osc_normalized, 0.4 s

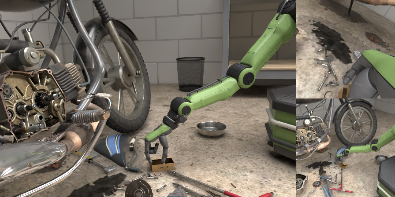R 684 -261 53, 9 16 -98, 89 -46 0, 20, tips 15 21 125, 15 68 126, 6 44 74, -10 40 66. Camera 1140 579 519, -45 -86 -23, -88 47 -4

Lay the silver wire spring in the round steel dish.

[-0.033, -0.059, 0.100, -0.040, 0.017, -0.002, 0.84, 0.000, 0.028, 0.000, 0.001, 0.001, 0.000, 0.000, -0.007, 0.004, 0.006, 0.001, 0.003]
